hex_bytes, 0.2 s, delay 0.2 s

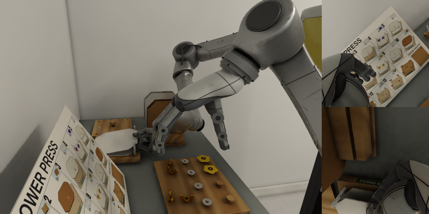R -93 393 747, -88 13 46, 12 99 -5, 0, tips 17 43 134, 18 58 136, 7 48 67, -11 46 61. L 64 197 356, 0 100 0, 100 0 5, 104, tips 9 10 133, 25 -112 135, 6 -113 135, -11 -113 131. Base. Camera 454, 1 33 94, 100 -2 0

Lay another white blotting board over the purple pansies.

8207FA7D3800800800FFF7FF7EA804800820805800800800800800800800800800800800800000800800800800800800800800800800800800800800800
